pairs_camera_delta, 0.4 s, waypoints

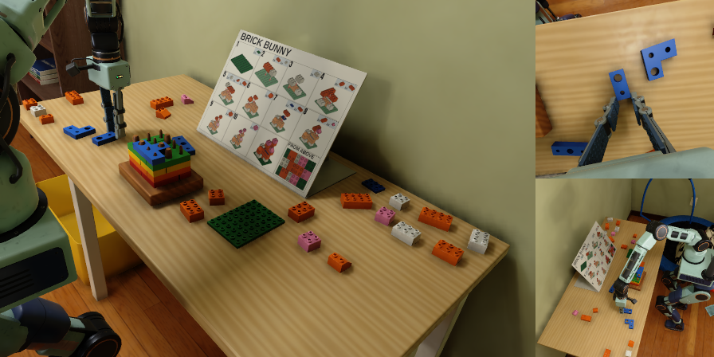R -403 -134 1117, -8 85 53, -75 -40 52, 28. Base. Camera 539, 7 -84 -53

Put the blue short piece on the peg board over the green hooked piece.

position x=+5 y=-20 z=-16 rotation rx=+0.0 ry=+0.3 rz=-0.2 grip=-8 | base forward=+0 left=-1 turn_left=+0.0
